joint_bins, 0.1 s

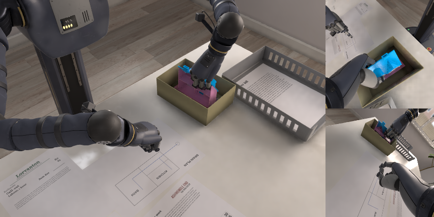R joints 60 31 -56 84 90 -79 -49, 549 -85 60, 0 0 -100, -3 100 0, 0, tips 33 78 94, 29 110 121, 5 40 64, -10 38 59, -22 38 55. L joints 70 51 -69 98 99 -91 -42, 463 237 78, -19 32 -93, 3 95 32, 7, tips 15 -34 124, 21 -57 126, 5 -56 124, -12 -54 121, -28 -55 109. Torso joints 576. Camera 995 -384 764, -54 45 -71, 66 75 -2

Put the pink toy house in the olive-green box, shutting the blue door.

127 128 128 128 128 129 128 0 128 128 128 128 128 128 128 128 128 128 128 128 128 128 128 128 128 128 128 128 128 128 0 128 128 128 128 128 128 128 128 128 128 128 128 128 128 128 128
